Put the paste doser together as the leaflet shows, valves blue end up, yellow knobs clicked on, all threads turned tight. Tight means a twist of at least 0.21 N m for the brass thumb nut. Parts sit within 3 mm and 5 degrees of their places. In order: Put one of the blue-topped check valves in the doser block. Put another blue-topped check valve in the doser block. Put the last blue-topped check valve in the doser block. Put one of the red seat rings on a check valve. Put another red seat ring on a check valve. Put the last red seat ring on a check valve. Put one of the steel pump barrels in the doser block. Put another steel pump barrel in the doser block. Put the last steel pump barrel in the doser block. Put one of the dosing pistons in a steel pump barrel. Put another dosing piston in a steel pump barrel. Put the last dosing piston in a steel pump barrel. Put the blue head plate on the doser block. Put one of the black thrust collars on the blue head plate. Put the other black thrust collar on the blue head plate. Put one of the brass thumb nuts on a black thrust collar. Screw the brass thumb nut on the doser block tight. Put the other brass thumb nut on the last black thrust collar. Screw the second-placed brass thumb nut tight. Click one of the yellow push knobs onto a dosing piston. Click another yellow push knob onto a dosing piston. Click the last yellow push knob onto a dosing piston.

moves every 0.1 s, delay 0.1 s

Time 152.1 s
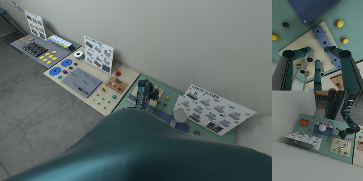C561 R531687333500600500400500508043t500470653i526515653m474515652e502646271

R504504526
R503503519
R503502513
R501501506500501500500
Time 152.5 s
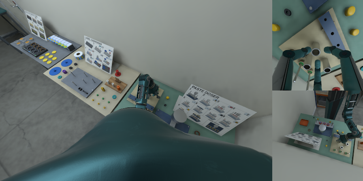C561 R532689344500600500400500508043t500470653i526515653m474515652e503642281

R500500502
R500500500
hold
hold
R500509500500500499500
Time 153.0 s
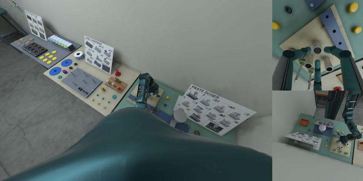C561 R532690346500600500400500509043t500470653i526515653m474515652e504642283

R499518500
R499519500
R500515500
R500511500
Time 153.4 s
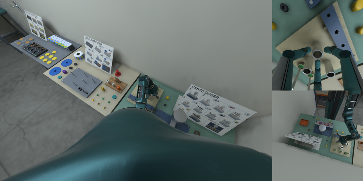C561 R532696346500600500400500509043t500470653i526515653m474515652e503642283

R500508500
R500504500
R500501500
hold
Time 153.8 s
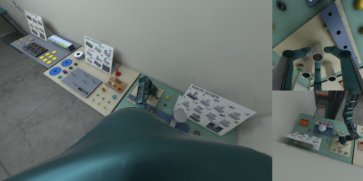C561 R532699346500600500400500509043t500470653i526515653m474515652e503642283

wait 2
Rt500506500i495497500m504498500
hold
Rt500506500i495497500m504497500
Rt500506500i495497500m504497500
Rt500500499i495497500m504497500
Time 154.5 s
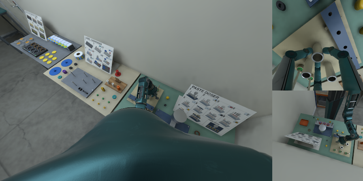C561 R532699346500600500400500509033t500475653i521512653m478513652e503642282

Rt500505498i495497498m505497498
Rt500512494i486492492m514492493
Rt500520491i478487486m522488487
R500496500t500521490i476486485m524486486
R500490499
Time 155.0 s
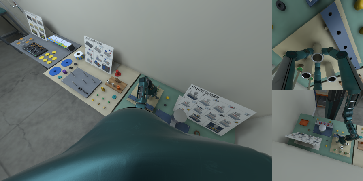C561 R532699346500600500400500509029t500477652i519511652m480512652e503642282

R502482494501500500500
R506475484501501500500m523486486
R510471472
R513470464
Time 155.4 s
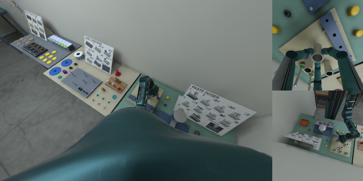C561 R534691341500600501400500509028t500477652i519511652m480512652e503643279

R515470459499501500500
R516471457
R517473456
R518476455
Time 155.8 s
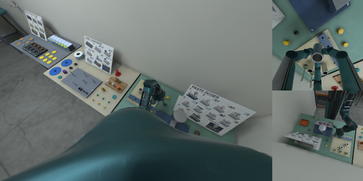C561 R539679325500600501401500511028t500477652i519511652m480512652e504647268

R518479455
R519482454
R520485452
R521489451
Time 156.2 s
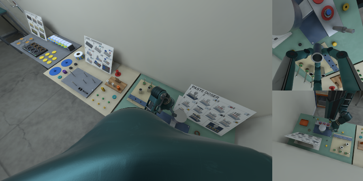C561 R548669302500600501401500510028t500477652i519511652m480512652e504649258

R521493452
R522496452
R521500454500499499500
R519505457
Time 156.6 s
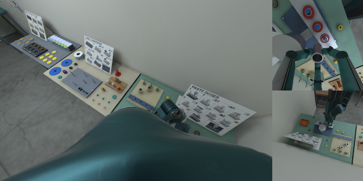C561 R558666281500600501401500510028t500477652i519511652m480512652e501650250

R515507466t500520491i478487487m523485486
R511506477499499500500i478486487m523485486
R506504487m523485486
R503502495m523485486
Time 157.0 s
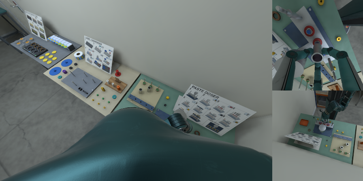C561 R563669268500600501400500509028t500478652i519511652m480512652e497650247

Rm523485486
R500499500500500499500m523485486
Rm523485486
Rm523485486
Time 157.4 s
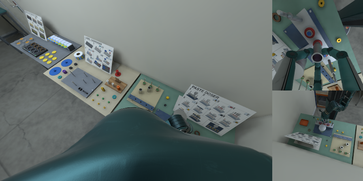C561 R564670267500600500400500508028t500478652i519511652m480512652e497650246

Rm523485486
Ri478486487m523485486
Ri478486487m523485486
Ri478486487m523485486
Ri478486487m523485486
R500502500i478486487m523485486
R500506500500500501500i478486487m523484486
R500508500i478486487m523484486
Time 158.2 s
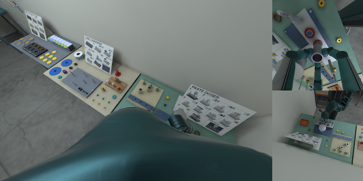C561 R564670267501600500400501509028t500478652i519511652m480512652e496650246

R499509500i478486487m523484486
R499509500i478486487m523484486
R500509500i478486487m523484486
R500506500i478486487m523484486
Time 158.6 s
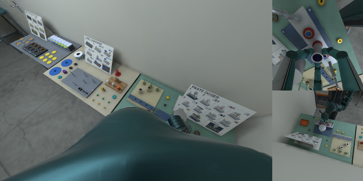C561 R564674267500600500400500509028t500477652i519511652m480512652e494650245

Ri478486487m523484486
Ri478486487m523484486
Ri478486487m523484486
Ri478486487m523484486
Ri478486487m523484486
Ri478486487m523484486
Ri478486487m523484486
Ri478486487m523484486
R500501500500499500500t500510496i488493494m512491494
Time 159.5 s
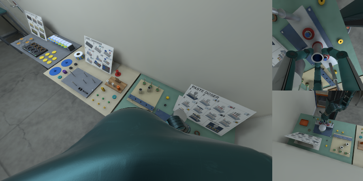C561 R564676267500600500400500509028t500477652i519511652m480512652e493650245

R500501500500498500500t500501500i499500500m501500500
R499501500500497500500t500499500i501500500m499500500
R500501500500497500500t500499500i501500500m499501500
R500497500t500498500i501501500m498501500
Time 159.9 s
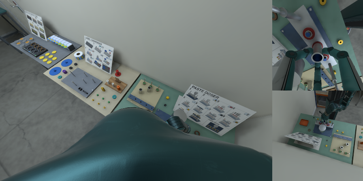C561 R564676267500600500400500505032t500475653i520512653m478512653e493650245

R500490500t500498500i502501500m498501500
R499480502t500495500i506503500m496502500
R498471505i505503500
R496470517i503502500
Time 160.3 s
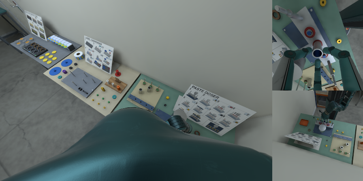C561 R564669267500600500400500504040t500471653i524514653m475514653e495650246

R492476534499501501500
R489486547
R488496553500501500500
R488503553500502500500
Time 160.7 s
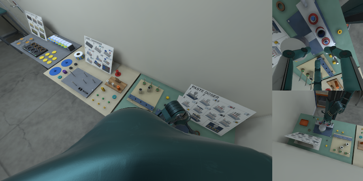C561 R561661280500600499400500505044t500470653i526515653m474515653e505649253

R488508552
R488511551
R488513551501500501500
R488515551
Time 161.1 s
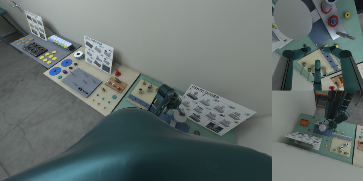C561 R555665306500600499400500507044t500470653i526515653m474515653e509648263

R487516550
R487517550
R487518549501501500500
R486518548
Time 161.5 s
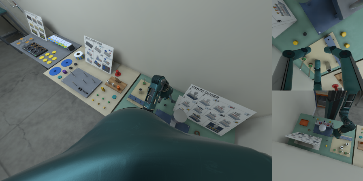C561 R550671326500600499400500507044t500470653i526515653m474515653e509644275

R485519548
R484520548
R482520547
R481519544501501500500
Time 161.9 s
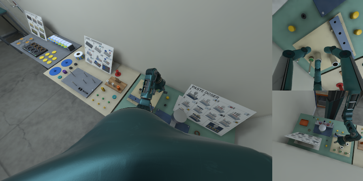C561 R542681350500600499400500508044t500470653i526515653m474515653e509638288

R480518539501502500500
R483516529501502500500
R487513518501502500500
R492508509501502500500
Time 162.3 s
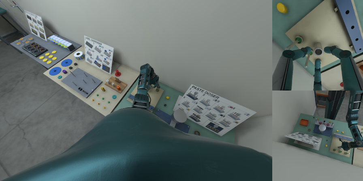C561 R535688365500600499401500511044t500470653i526515653m474515653e507629302

R497503503
hold
hold
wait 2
R501510500
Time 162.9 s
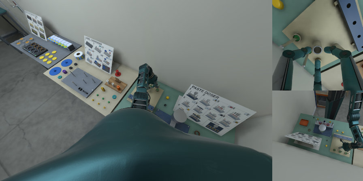C561 R533690367500600500401500512044t500470653i526515653m474515653e506627304

R501518499
R500518499
R500515500501500500500
R500511500
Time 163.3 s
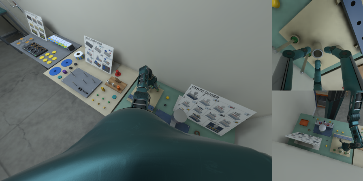C561 R533696367500600499401500512044t500470653i526515653m474515653e506627305

R500508500
R500504500
hold
hold
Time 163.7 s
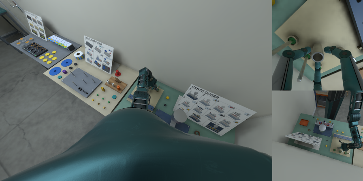C561 R533699367500600500401500512044t500470653i526515653m474515653e506626305

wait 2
Rt500506500i495497500m505497500
hold
Rt500506500i495497500
Rt500506500i495497500m505497500
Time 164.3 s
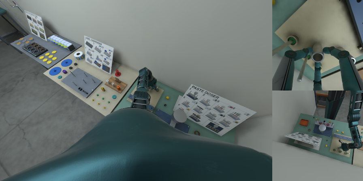C561 R533699367500600500401500512034t500475653i522513653m478513653e506626305

Rt500501500i499500500m505497500
Rt500502499i498499499m501499499
Rt500510496i488493495m510494495
Rt500516493i481489490m517490491
R500497500t500516493i481489490m517490491
R500490500499501500500
R504481498
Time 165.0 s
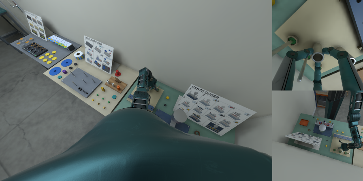C561 R533699367500600500401500512029t500478653i520512653m480511652e506626305

R509472494500503500500i481489489m518490490
R517467486500504500500
R524463480t500517492i478487488m520489489
R528465474t500519491i476486487m522487488
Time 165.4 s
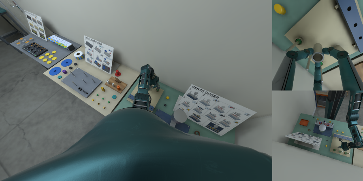C561 R537688364500600500401500516029t500478653i520512652m481511652e508629302

R529467471t500520490i475485485m523487486
R528469469500499500500
R528470467500498500500
R527472465499498500500
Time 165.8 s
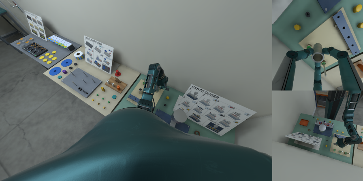C561 R550673351500600500401500516028t500478652i520512652m481511652e512634294

R526474463499498500500
R526476461500498500500
R525478460500497500500
R523479459
